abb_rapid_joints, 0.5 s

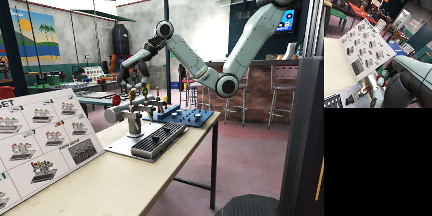R joints -24 24 114 0 -98 1, 613 261 1031, 5 3 -100, 91 40 6, 3, tips 22 39 129, 24 70 131, 8 53 78, -13 50 70. Torso joints 664. Base. Camera 261 948 1149, 31 -92 -25, -95 -31 -4
MoveAbsJ [-24.0,24.3,114.0,0.5,-98.0,0.5], vmax, fine, tool0;
g_MoveTo 3.3;
Set_thumb [22.4,38.9,128.6];
Set_index [24.2,69.6,130.9];
Set_middle [8.3,53.1,77.5];
Set_ring [-13.5,49.8,69.6];
Set_torso [664.3];
Set_base [0.0,0.0,0.0];

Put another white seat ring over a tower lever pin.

MoveAbsJ [-15.3,21.3,121.5,3.1,-103.9,-2.8], vmax, fine, tool0;
g_MoveTo 0.0;
Set_thumb [23.2,42.6,127.3];
Set_index [25.3,66.0,129.4];
Set_middle [8.2,53.1,78.2];
Set_ring [-13.5,49.8,69.5];
